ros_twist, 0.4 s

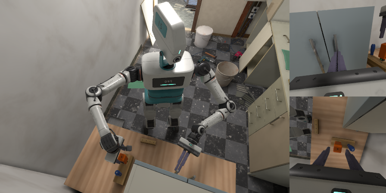R 549 -318 268, 1 2 -100, 94 -34 0, 66. L 638 3 265, 80 -58 -17, -59 -81 0, 3. Base. Camera 761 -130 1187, -56 -3 -83, 4 100 -6

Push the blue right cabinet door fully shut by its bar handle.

right_twist: {linear: {x: 0.000, y: 0.000, z: 0.000}, angular: {x: 0.00, y: 0.00, z: 0.00}}
right_gripper: {position: 0.066}
left_twist: {linear: {x: -0.031, y: 0.022, z: 0.005}, angular: {x: -0.01, y: 0.00, z: 0.00}}
left_gripper: {position: 0.043}
cmd_vel: {linear: {x: 0.000, y: 0.000}, angular: {z: 0.000}}
